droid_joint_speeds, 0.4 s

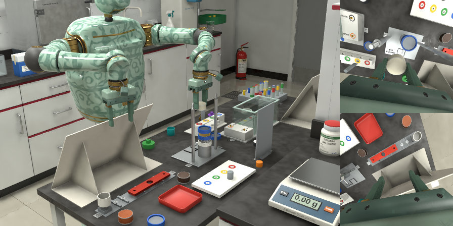R joints 109 57 -103 95 130 -105 84, 502 -343 277, 0 0 -100, -25 -97 0, 67. L joints 98 20 -98 81 124 -101 92, 528 88 224, -1 0 -100, 0 -100 0, 48. Torso joints 341. Base. Camera 1520 -1208 794, -63 69 -35, 75 66 -3

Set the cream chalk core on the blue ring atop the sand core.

[0.00, 0.00, 0.00, 0.00, 0.00, 0.00, 0.00, 0.39, -0.25, -0.49, 0.06, -0.92, -0.15, 0.08, -0.44, 0.69, 0.000, 0.000, 0.000, 0.000]
